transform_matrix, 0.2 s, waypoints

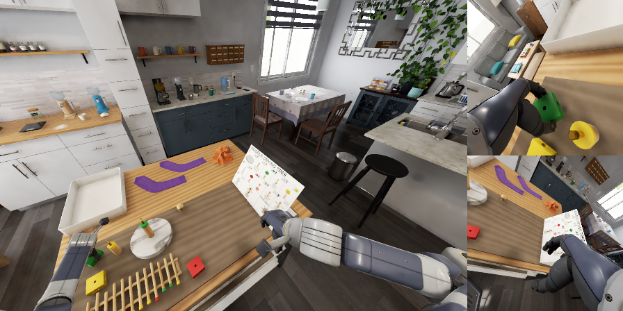R 364 -121 1191, 0 0 -100, 97 26 0, 70, tips 15 5 125, 24 90 126, 6 89 125, -10 40 66, -22 39 60. L 396 631 930, 0 -1 -100, -16 -99 1, 51, tips 15 -14 124, 23 -80 126, 6 -80 125, -9 -40 62, -20 -39 56. Base. Head 0 37. Camera 121 1 1707, 79 0 -61, 0 -100 0
right matrix: -0.261 0.965 -0.002 0.364 0.965 0.261 -0.002 -0.121 -0.001 -0.002 -1.000 1.191; gripper: 0.070; thumb: 0.015 0.005 0.125; index: 0.024 0.090 0.126; middle: 0.006 0.089 0.125; ring: -0.010 0.040 0.066; little: -0.022 0.039 0.060
left matrix: 0.987 -0.158 0.001 0.396 -0.158 -0.987 -0.007 0.631 0.002 0.007 -1.000 0.930; gripper: 0.051; thumb: 0.015 -0.014 0.124; index: 0.023 -0.080 0.126; middle: 0.006 -0.080 0.125; ring: -0.009 -0.040 0.062; little: -0.020 -0.039 0.056
base: 0.000 0.000 0.000
head: 0.001 0.650

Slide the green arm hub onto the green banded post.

right matrix: -0.261 0.965 -0.001 0.364 0.965 0.261 -0.001 -0.121 -0.001 -0.002 -1.000 1.192; index: 0.024 0.090 0.125; middle: 0.006 0.088 0.125; little: -0.021 0.039 0.060
left matrix: 0.958 -0.286 -0.001 0.401 -0.286 -0.958 -0.008 0.626 0.001 0.008 -1.000 0.970; gripper: 0.036; thumb: 0.015 -0.031 0.122; index: 0.023 -0.070 0.125; middle: 0.006 -0.071 0.123; ring: -0.009 -0.040 0.059; little: -0.021 -0.039 0.054
